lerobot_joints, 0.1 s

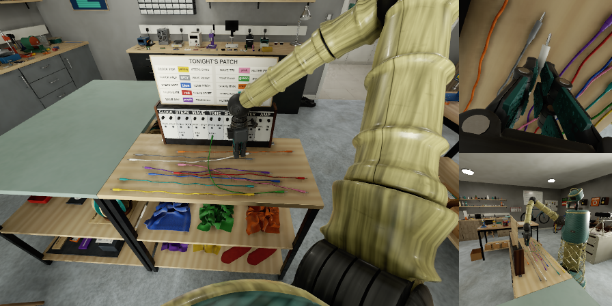R joints 152 46 0 115 -63 -48 142, 614 -480 67, 0 -4 -100, -90 43 -1, 8. Torso joints 624. Base. Head -37 40. Camera 117 -51 622, 61 -46 -65, -60 -80 0
{"j1.pos": 151.7, "j2.pos": 45.7, "j3.pos": 0.2, "j4.pos": 115.0, "j5.pos": -62.9, "j6.pos": -47.8, "j7.pos": 142.1, "grip.pos": 7, "t1.pos": 624.4, "forward.pos": 0.0, "left.pos": 0.0, "turn_left.pos": 0.0, "pan.pos": -37.0, "tilt.pos": 40.4}

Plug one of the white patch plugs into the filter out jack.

{"j1.pos": 154.8, "j2.pos": 48.2, "j3.pos": 2.3, "j4.pos": 115.2, "j5.pos": -64.5, "j6.pos": -52.8, "j7.pos": 125.2, "grip.pos": 0, "t1.pos": 625.4, "forward.pos": 0.0, "left.pos": 0.0, "turn_left.pos": 0.0, "pan.pos": -36.9, "tilt.pos": 40.4}
